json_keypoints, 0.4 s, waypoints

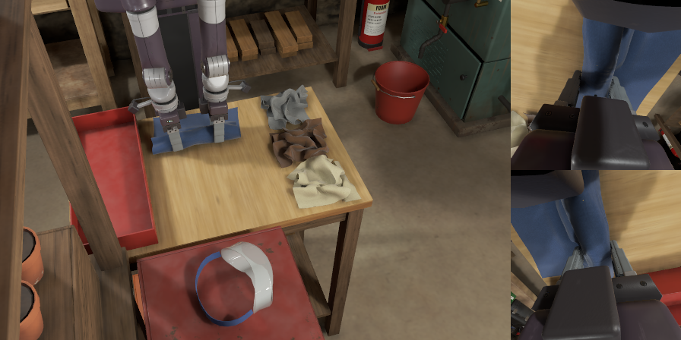R 450 -70 823, 6 7 -100, 100 0 6, 52. L 447 50 822, 7 -8 -99, -100 0 -7, 54. Base. Camera 1568 -89 1874, -66 15 -74, 25 97 -3
{"right": {"points": [443.5, -77.7, 943.0, 414.5, -69.7, 821.3, 486.3, -69.8, 825.5]}, "left": {"points": [437.9, 59.1, 941.1, 409.8, 50.2, 819.1, 483.5, 49.9, 824.5]}, "base": [0.0, 0.0, 0.000]}

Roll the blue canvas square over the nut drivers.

{"right": {"points": [427.3, -78.1, 944.5, 418.6, -71.0, 820.2, 485.6, -70.8, 834.4]}, "left": {"points": [421.2, 59.1, 943.4, 412.8, 50.4, 819.0, 481.4, 50.5, 834.2]}}
